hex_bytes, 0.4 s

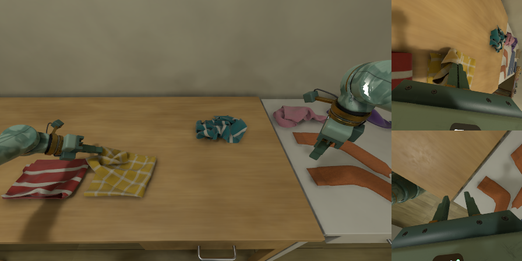R 341 377 301, 0 100 0, 65 0 76, 36. L -372 514 408, 60 70 39, 79 -60 -12, 1. Base. Head 0 45. Camera 1409, 0 71 71, 100 0 0

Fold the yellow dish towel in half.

800800800800800800AD57316E984C8797D77BBFFF800800800800800
